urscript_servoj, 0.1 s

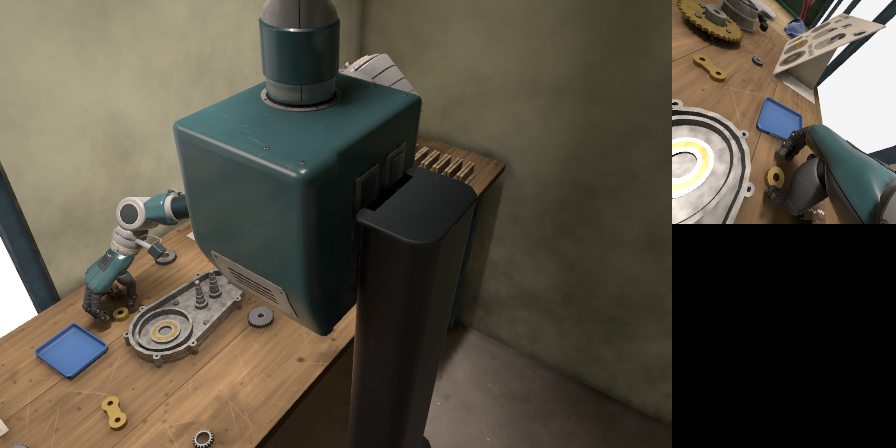R joints 39 12 -50 51 72 -55 -65, 566 15 35, 0 0 -100, 21 98 0, 43, tips 15 18 124, 23 76 125, 6 75 125, -10 40 66, -21 39 60. Torso joints 901. Base. Camera -254 378 861, 45 -66 -61, -82 -58 2
servoj([0.6845, 0.2112, -0.8794, 0.8922, 1.2581, -0.9530, -1.1389])
rq_move(141)
set_thumb([0.015, 0.018, 0.124])
set_index([0.023, 0.076, 0.125])
set_middle([0.006, 0.075, 0.125])
set_ring([-0.010, 0.040, 0.066])
set_little([-0.021, 0.039, 0.060])
set_torso([0.901])
set_base([0.000, 0.000, 0.0000])

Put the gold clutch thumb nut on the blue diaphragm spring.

servoj([0.6851, 0.2094, -0.8772, 0.8824, 1.2615, -0.9514, -1.1483])
rq_move(140)
set_middle([0.006, 0.076, 0.125])
set_little([-0.021, 0.039, 0.059])
